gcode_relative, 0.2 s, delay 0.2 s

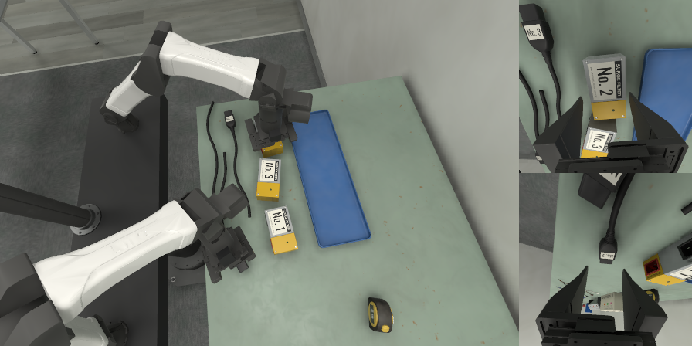R 361 -153 67, 22 -50 -84, 92 40 0, 56. L 506 196 76, -1 1 -100, 99 12 -1, 75. Camera 461 -201 723, 0 37 -93, 99 -14 -5

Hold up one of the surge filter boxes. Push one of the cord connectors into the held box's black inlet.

T1 G91 G1 X-0.2 Y0.5 Z-16.3 A0.1 B0.2 C0.0 S56.0
T2 G91 G1 X-0.1 Y0.7 Z-16.4 A0.2 B0.1 C-0.1 S75.0
